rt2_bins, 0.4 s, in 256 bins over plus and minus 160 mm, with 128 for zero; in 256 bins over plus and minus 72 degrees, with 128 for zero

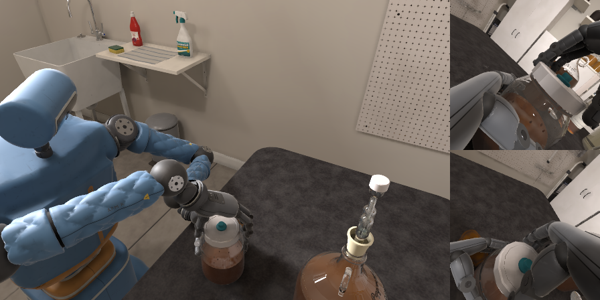R 631 110 156, 0 0 -100, 69 72 0, 96, tips 17 -11 122, 29 103 124, 6 102 124, -17 101 121. L 625 111 75, 65 -74 -18, -75 -66 -1, 96, tips 18 10 122, 30 -113 119, 6 -110 123, -18 -109 120. Camera 901 -296 722, -44 69 -57, 85 52 -2

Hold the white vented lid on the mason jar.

0 128 128 128 128 128 128 68 128 134 130 128 124 129 128 126 128 128 125 128 128 128 128 128 128 128 18 128 128 128 128 128 128 128 128 128 128 128 128
